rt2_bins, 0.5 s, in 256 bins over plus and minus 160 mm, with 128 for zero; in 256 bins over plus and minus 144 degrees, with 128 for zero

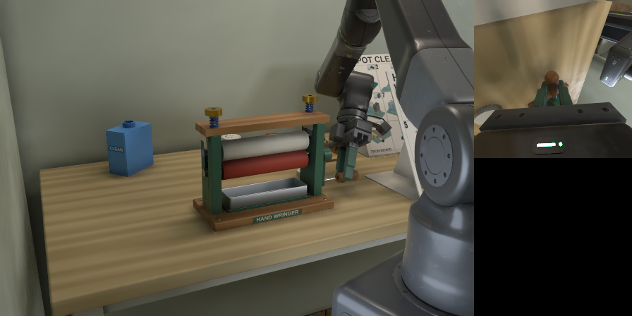R 453 -259 860, -33 53 -78, -84 22 50, 20. Base. Camera -160 549 1230, 74 -60 -32, -63 -78 0

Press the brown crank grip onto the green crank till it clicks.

0 128 134 129 128 128 128 254 128 128 128
